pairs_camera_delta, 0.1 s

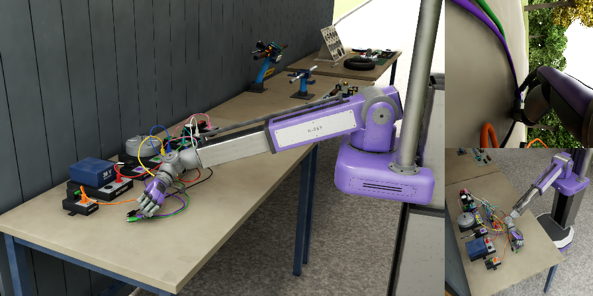R -272 230 1592, -68 73 -1, 22 19 -96, 6, tips 17 30 104, 18 65 105, 6 37 87, -9 31 78, -19 33 70. Base. Camera 805, 1 -93 -37

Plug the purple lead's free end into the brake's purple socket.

position x=-2 y=+1 z=+1 rotation rx=+0.3 ry=-0.8 rz=+1.5 grip=-4 thumb thumb_x=+0 thumb_y=+3 thumb_z=+0 index index_x=+0 index_y=-3 index_z=+0 middle middle_x=-1 middle_y=-1 middle_z=-1 ring ring_x=+0 ring_y=+0 ring_z=+0 little little_x=+1 little_y=+0 little_z=+0 | base forward=+0 left=+0 turn_left=+0.0
